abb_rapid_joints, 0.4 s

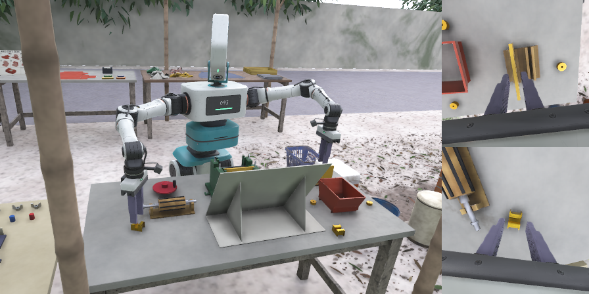R joints 95 62 -104 55 -83 84 -59, 508 -561 59, 1 0 -100, 79 -62 0, 46. L joints 116 50 -122 80 109 -82 101, 525 360 122, 0 0 -100, -97 22 0, 25. Torso joints 291. Base. Camera 1504 -815 748, -80 48 -37, 49 87 5
T_ROB_R: MoveAbsJ [95.4,61.8,-103.7,55.4,-82.6,83.8,-58.9], vmax, fine, tool0;
T_ROB_R: g_MoveTo 45.9;
T_ROB_L: MoveAbsJ [115.8,49.6,-122.3,80.1,108.6,-81.6,101.5], vmax, fine, tool0;
T_ROB_L: g_MoveTo 25.3;
Set_torso [291.0];
Set_base [0.0,0.0,0.0];

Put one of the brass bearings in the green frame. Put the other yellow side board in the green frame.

T_ROB_R: MoveAbsJ [90.6,61.3,-103.7,54.9,-81.9,79.2,-58.3], vmax, fine, tool0;
T_ROB_L: MoveAbsJ [111.0,49.8,-122.4,80.6,106.4,-76.9,102.1], vmax, fine, tool0;
